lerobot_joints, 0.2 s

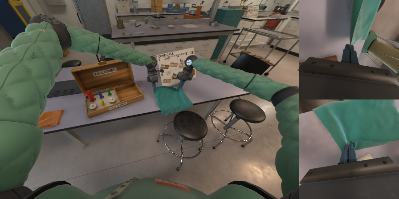R joints 73 49 -78 96 91 -87 -147, 800 -259 95, -11 19 -98, -20 96 21, 2. L joints 104 18 -123 90 128 -64 -22, 755 -43 98, -32 -15 -94, -92 -21 34, 2. Torso joints 614. Base. Head 0 46. Camera 146 -3 624, 69 0 -72, 0 -100 0
{"right_j1.pos": 73.1, "right_j2.pos": 49.2, "right_j3.pos": -77.7, "right_j4.pos": 96.3, "right_j5.pos": 90.5, "right_j6.pos": -86.7, "right_j7.pos": -146.9, "right_grip.pos": 2, "left_j1.pos": 104.4, "left_j2.pos": 17.7, "left_j3.pos": -123.0, "left_j4.pos": 89.9, "left_j5.pos": 127.8, "left_j6.pos": -64.0, "left_j7.pos": -22.4, "left_grip.pos": 2, "t1.pos": 614.2, "forward.pos": 0.0, "left.pos": 0.0, "turn_left.pos": 0.0, "pan.pos": -0.1, "tilt.pos": 45.7}

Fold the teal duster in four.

{"right_j1.pos": 73.7, "right_j2.pos": 46.8, "right_j3.pos": -77.6, "right_j4.pos": 92.3, "right_j5.pos": 89.9, "right_j6.pos": -86.7, "right_j7.pos": -148.5, "right_grip.pos": 0, "left_j1.pos": 103.2, "left_j2.pos": 17.3, "left_j3.pos": -122.4, "left_j4.pos": 85.3, "left_j5.pos": 129.2, "left_j6.pos": -66.7, "left_j7.pos": -25.7, "left_grip.pos": 0, "t1.pos": 613.3, "forward.pos": 0.1, "left.pos": -0.2, "turn_left.pos": 0.0, "pan.pos": -0.1, "tilt.pos": 45.7}
